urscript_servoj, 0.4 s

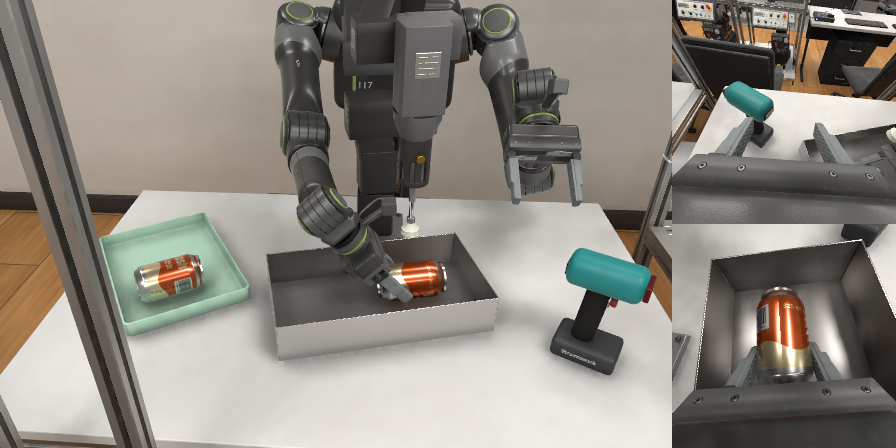R joints 66 0 29 48 -92 -88, 671 18 33, -15 62 -77, 97 23 0, 63. L joints 44 15 107 8 -92 13, 689 235 226, 85 0 -53, 0 -100 1, 80. Torso joints 629. Camera 1482 -18 657, -85 -8 -53, -8 100 -1
servoj([1.1603, 0.0001, 0.4985, 0.8414, -1.6008, -1.5444]) # right
rq_move(110) # right
servoj([0.7622, 0.2595, 1.8739, 0.1413, -1.6006, 0.2274]) # left
rq_move(70) # left
set_torso([0.629])

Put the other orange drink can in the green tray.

servoj([1.1379, 0.0258, 0.7311, 0.8687, -1.7532, -1.3971]) # right
rq_move(120) # right
servoj([0.7622, 0.2594, 1.8747, 0.1412, -1.6012, 0.2275]) # left
